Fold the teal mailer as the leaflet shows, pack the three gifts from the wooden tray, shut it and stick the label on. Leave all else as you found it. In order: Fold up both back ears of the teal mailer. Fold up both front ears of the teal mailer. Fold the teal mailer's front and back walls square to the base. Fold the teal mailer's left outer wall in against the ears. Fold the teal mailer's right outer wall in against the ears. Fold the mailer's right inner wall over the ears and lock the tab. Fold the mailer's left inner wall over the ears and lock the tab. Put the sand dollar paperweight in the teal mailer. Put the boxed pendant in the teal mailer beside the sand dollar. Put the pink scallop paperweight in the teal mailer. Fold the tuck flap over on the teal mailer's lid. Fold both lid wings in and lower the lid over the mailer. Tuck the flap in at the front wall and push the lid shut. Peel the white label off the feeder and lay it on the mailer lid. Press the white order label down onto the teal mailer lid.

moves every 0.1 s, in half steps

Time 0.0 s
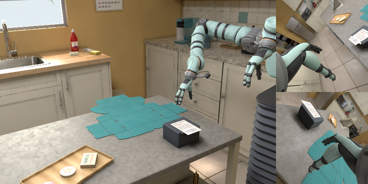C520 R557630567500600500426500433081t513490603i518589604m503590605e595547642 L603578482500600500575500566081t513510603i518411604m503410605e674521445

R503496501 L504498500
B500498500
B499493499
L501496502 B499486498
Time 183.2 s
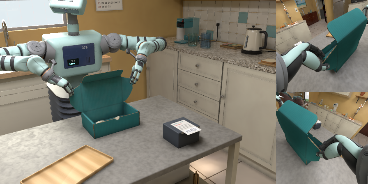C520 R418607540532588535577497436000t514533605i520544606m504542604e312565542 L488607583452587490477499597026t513480604i517442606m503442605e533576679

Lt500495500i500507500m500505500
Lm500505500
Rt498517493i494486494 Lt500495500i500507500m500505500
Lt500501500i500507500m500505500
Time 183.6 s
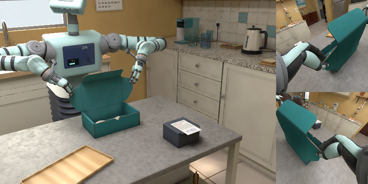C520 R419607540532588535577497436000t514532605i518544606m504542604e312565542 L488607583452587490477499597014t513476605i517450606m503448605e533576679

Li500507500m500505500
Ri500487495 Li500507499m500505500
Lm500505500
Lm500506500
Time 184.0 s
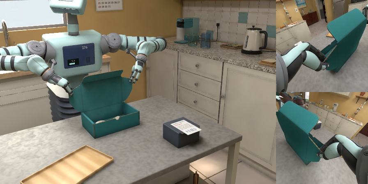C520 R419607541532588535577497436000t512533605i514543606m504542604e312565542 L488607583452587490477499597010t513478605i517457605m503454606e533576679

Lt500498500m500504500
Lt501493499i500503499m500501499
Lt500496500i500501500m500502500
Lt500496500m500502500
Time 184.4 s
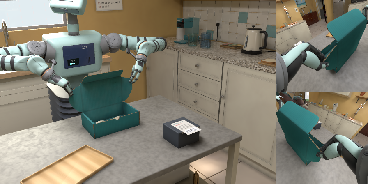C520 R419607540532588535577497436000t512533605i514543606m504542604e312565542 L488607583452587490477499597004t513475604i517458605m503457605e533576679

Lt500494499i500502499m500502499
Lt501488497i500506497m500503498
Lt502485494i499509495m500504497
Lt501486495
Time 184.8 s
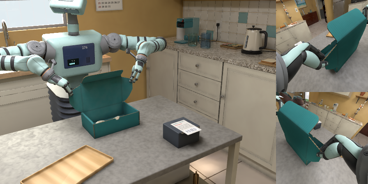C520 R418607540532588535577497436000t512533605i514543606m504542604e312565542 L488607583452587490477499597000t513471604i517458605m503460603e533576679

Lt501486495i499512495m501504498
Lt501487496m501503499
hold
hold
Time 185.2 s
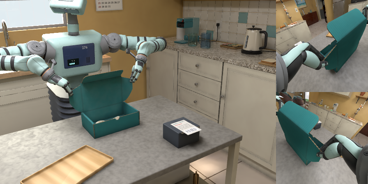C520 R419607540532588535577497436000t512533605i514543606m504542604e312565542 L488607583452587490477499597000t513471604i514460604m504461603e533576679

R502498499496490502500 L501496497498510496500
R507498496495478503500 L503496492496522493500
R512498496493470504500 L504498487495530491500
R513498495490464503500t500517493i502487494 L504498482495536489500
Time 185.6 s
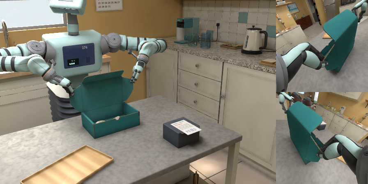C520 R420607539524590536587497451000t512532605i514543606m504542603e315567540 L489607581455589496494502600000t513471604i514460604m504462603e533578676

R517498494488462499500 L502496481494540488500
R518498495487460497500 L499496480492540488500
R519498497485460497500 L495496480489540488500t501485495
R519498497484462495500 L495496480487542487500
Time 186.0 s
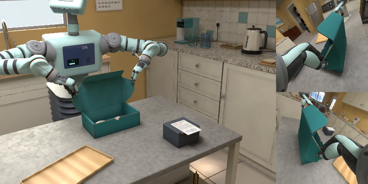C520 R424607537515594532597491479000t512532605i514543605m504541603e320571537 L490607577464593502526508596000t513472604i515460604m504462603e533582668

R519498497483462493500 L493498481485540488500
R520500499482462491500 L493498481483538488500
R520500499480464488500 L491500482480538488500
R521500501479466486500 L491500482478536488500
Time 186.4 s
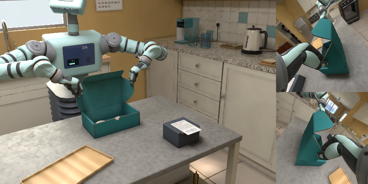C520 R428607536515596523598483509000t512532605i514543605m504542604e327577534 L489607572473596499554516583000t513472604i515460604m504462603e532587660

R521502501481466485500 L488502481477536489500t500485495m500502499
R522504500483466484500 L489504479478536491500
R526506498487468484500 L491506478480534497500
R528508497495468485500 L490508476483532502500
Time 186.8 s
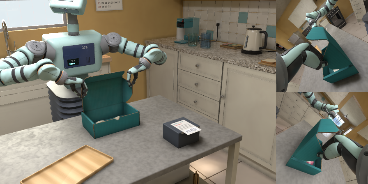C520 R433608535521596517590474535000t511533604i514544605m504543604e333584532 L487608567475596490574525562000t513471604i515460604m504461604e530593653

R527510495499472489500 L491510473489528505500
R524508495503478492500 L493510477494522505500
R513504498502488495500 L494506488496514504500t499486495m500504498
R504502503
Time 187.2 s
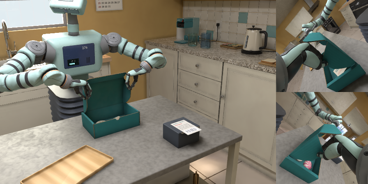C520 R437610534523595522583469546000t511533604i514544605m504544605e340589531 L486609562470595490581531550000t512471604i515460604m504461604e527596645

hold
R500500504500500500500t500516494m500495497
Lm500505497
hold
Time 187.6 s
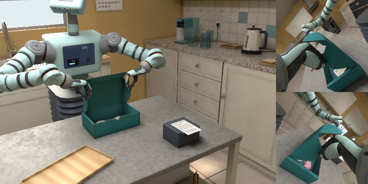C520 R437610534523595522583469547000t511533604i514543605m503544605e341589531 L486609563470595490581531550000t512471604i515460604m504461604e527596645

R501500502 L498502501501498502500
R505502502509500500500 L500502500505498509500
R511504499518502500500 L501504497508496516500
R513508495525502501500 L501508493514494522500m500506496
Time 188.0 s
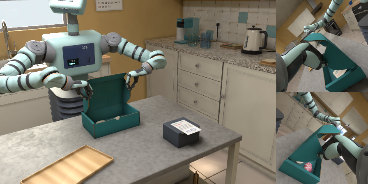C520 R439610534523592531583465543000t510533604i514543605m503544605e342590531 L486610562462592494577535552000t512471604i515460604m504461604e526597645

R515512495530502503500 L502512490517494525500
R515516490533504503500 L504516487521496528500
R515520486535504507500 L505520484523496528500
R514522484534504510500 L507522483524494526500
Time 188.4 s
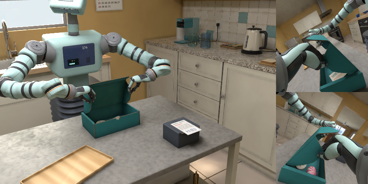C520 R442613532520583553585459532000t509533604i514543605m503545605e349594531 L487613558444583507568541561000t510472604i515460604m502460604e524599640

R512524483532504511500e542530508 L510524484525494523500
R510524484529506512500e542536512 L512524485523494520500e477516467
R508526485527506513500e542530512 L511526486522494518500e471522465
R506528486526506511500t504516494i502487495m501493496e541526511 L509526487522494518500e471520465
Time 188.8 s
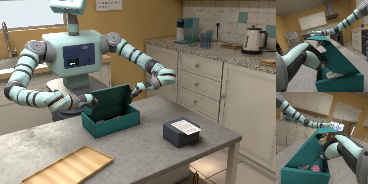C520 R444619528515571569590461521000t509533604i514544605m503545605e358600533 L489619555432571518560539570000t510472604i515460604m502460604e519602633

R506530486524506512500e542524512 L510528488523496515500e471516465
R505530488522504513500e544520511 L508528489522496513500e472510463
R504526491520502512500e544516511 L506524490520496512500e473506464
R504524494517502512500e539510510 L506520495518498509500e475502468
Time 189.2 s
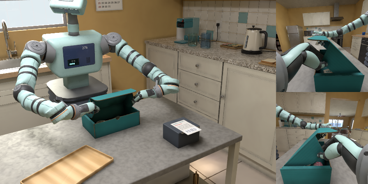C520 R446624525510560579593467514000t509532604i514545606m504545605e366603535 L491625553425560528555533577000t510472604i514460604m502460604e514605626

R503520496513504509500e530506507 L504516496515498508500e478498471
R500510500e519504506 L501508497
R498502501503502501500e511502504 L498500501
R497500504
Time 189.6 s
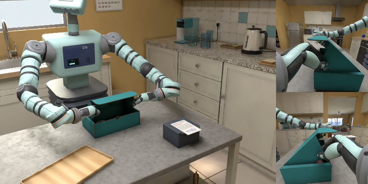C520 R446626524508557582595470511000t510532604i514545606m504545605e370604536 L491627552424557530554530579000t510472604i514460604m502460604e511604623

Rt504516494 L499498503500498500500
Lt501489497i502508497m501505497
Lt500496499i501503499m501502499
Lt500501500i499500500m500499500
Lt500501500i499499500m500499500
Lt500502500i499499500m500498500
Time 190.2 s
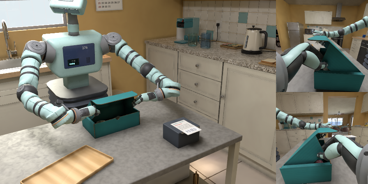C520 R446626524508557582595470512000t510532604i514545606m504545605e370604536 L492627552423557530553530579004t510474604i514458605m502459605e511605623

Li499498499m500498499
Lt501505500i499491500m500491500
Lt502507500i501489500m500488500
Lt503507500i502490501m501489501
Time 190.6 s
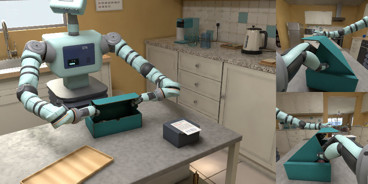C520 R446627525508557582595470511000t511532604i514544605m504544604e370604536 L492627552423557530553530579018t511480604i514449605m502449604e511605623

Lt502504500
L499496503t501500500i502498500
L509498495496498497500t500497500i502499500
L521500487490498494500t500495500e486488471
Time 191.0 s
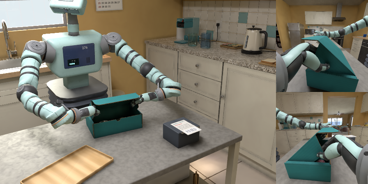C520 R446627525509557582595470511000t511532604i514544605m504544604e369604536 L493627551424558528553531579023t513481604i517446605m503445605e511604622

L536496491487496488500t500495500e489486474
L547488499488494481500t500501500i500495500m500495500e503482492
L554470513491492473500t500508500i500489500m500490500
L557452529494490467500t500514500i500486499m500486500
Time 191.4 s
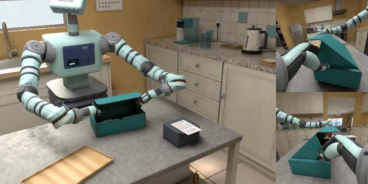C520 R447626525509557582595469511000t512538603i513549607m504547606e370605536 L503624550434572520555528579040t513482604i518428605m504433607e512602622

Rt503514494m500494497 L553430538502482463500t500517500i500487498m500483498
Rt502511495 L539414541505472462500t500518500i500488498m500486496
L513406529508460462500i499498501m498495497
Rt501506498i503478493 L483404515511448468500i499505503m497503499
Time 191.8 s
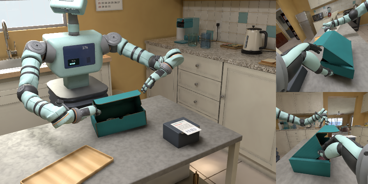C520 R446626525509557582595470511000t514540602i513549607m503548606e370604536 L508607556454588512541508591076t513501605i518412603m504413604e524597637

Rt501510496i503484495m501494497 L444424495507442474500i500506502m499504501e523476531
L425444480499436480500i500506502m500505502e510486511
Rm500496498 L413468470490434489500i500505501e500498500
L409486467481436498500m500503501e489514488
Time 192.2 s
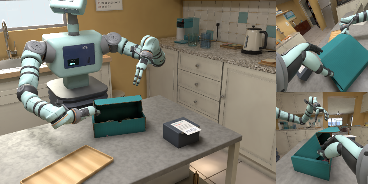C520 R446627524509557582595470511000t516539602i516550607m503547606e370604536 L492597551465593490494508600072t513503605i518419606m503418605e527592641

L410504465474438506500i500501500e474540475
L413516466470442511500e460564464
R499496503500500500500t498512495i501483494m501496499 L422520470470452511500
L438518475475462508500
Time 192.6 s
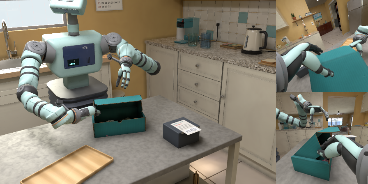C520 R446626524508557582595470511000t516539603i518549607m503547606e370605536 L475600542469585458455526585071t513503604i518419606m503419606e519603634

L464508487485476505500
hold
hold
Rt497513494i496482494m500498499
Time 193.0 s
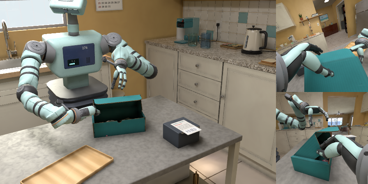C520 R446626525508557582595470511000t517539603i520549607m504547606e370604536 L472601541471583452449529581071t513503604i518419606m503419606e515608631

R499498503
L498498501
Ri501484494
L500498500500502500500
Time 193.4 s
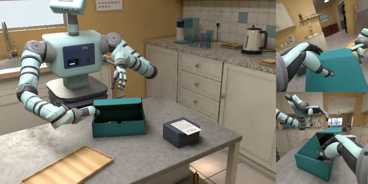C520 R446626524508557582595470511000t516539603i515549607m504547606e370604536 L472601541471583452449529581071t513503604i518419606m503419606e515608631

L503502487500516500500
Rt498514493 L507506474497530499500
L509512469497538499500
L510520466496540500500
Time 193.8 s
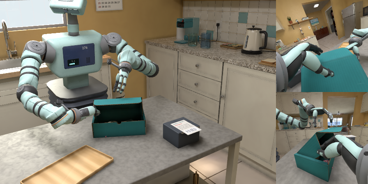C520 R446627524509557582595470511000t516540602i516549607m504547606e370605536 L473604535461583460469530590071t513503604i518419606m503419606e517606632

L508524471496534500500
L505526479496526500500
L504524489496514500500
L501520497497504499500
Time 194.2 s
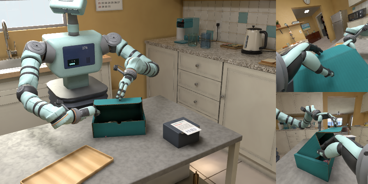C520 R446627524509557582595470511000t516540602i516549607m504547606e369605536 L474610531456582464484532593071t513503604i518419606m503419606e517606633

L498512501500502500500
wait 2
Rt498511495i500487496m500498500
Rt499504498i500495499m500499500
Rt500499500i500501500m500501500
Rt500499500
